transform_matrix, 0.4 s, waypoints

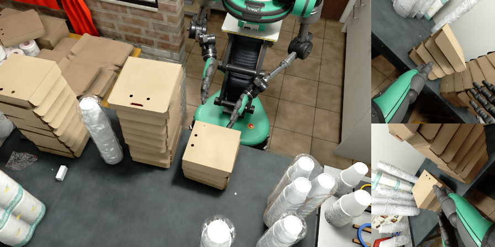R 461 -35 264, 43 88 -21, 72 -47 -50, 29, tips 56 104 74, 27 143 96, 5 153 102, -18 145 97, -40 123 85. L 467 -33 113, 33 -94 -12, -84 -35 42, 29, tips 56 -104 74, 27 -143 97, 4 -153 102, -17 -142 101, -40 -123 85. Base. Camera 1266 87 1192, -52 -19 -83, -32 95 -2
right matrix: 0.541 0.725 0.427 0.461 -0.067 -0.469 0.881 -0.035 0.838 -0.505 -0.205 0.264; gripper: 0.029; thumb: 0.056 0.104 0.074; index: 0.027 0.143 0.096; middle: 0.005 0.153 0.102; ring: -0.018 0.145 0.097; little: -0.040 0.123 0.085
left matrix: 0.431 -0.839 0.332 0.467 0.042 -0.350 -0.936 -0.033 0.901 0.417 -0.116 0.113; gripper: 0.029; thumb: 0.056 -0.104 0.074; index: 0.027 -0.143 0.097; middle: 0.004 -0.153 0.102; ring: -0.017 -0.142 0.101; little: -0.040 -0.123 0.085
base: 0.000 0.000 0.000

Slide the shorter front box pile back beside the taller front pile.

right matrix: 0.541 0.724 0.427 0.462 -0.066 -0.470 0.880 -0.035 0.838 -0.505 -0.206 0.264
left matrix: 0.466 -0.835 0.292 0.429 0.024 -0.319 -0.948 -0.004 0.884 0.449 -0.129 0.155; ring: -0.018 -0.145 0.098; little: -0.040 -0.123 0.086
